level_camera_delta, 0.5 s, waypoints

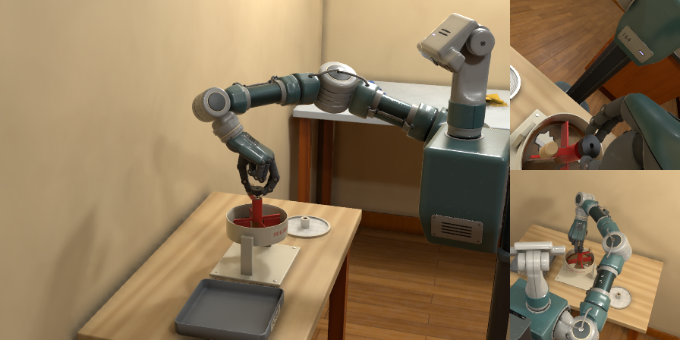R 8 630 1573, 0 100 -1, 98 0 -20, 23, tips 14 27 124, 24 66 125, 6 65 125, -10 43 56, -22 42 50. Base. Camera 826, 0 35 94, 100 0 0

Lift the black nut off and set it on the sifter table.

R493469521500531501485t500509498i499495499m500496499r500500500l501499501
